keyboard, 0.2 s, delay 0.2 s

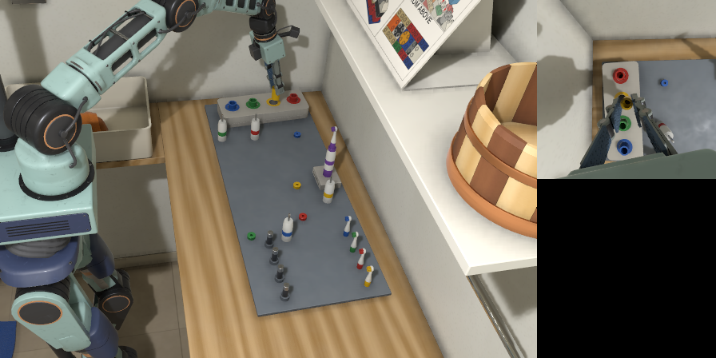R 89 1009 1458, 23 97 12, 46 0 -89, 24. Base. Camera 1132, 4 69 72, 100 -6 0

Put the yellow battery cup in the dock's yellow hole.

> f5 w2 x6
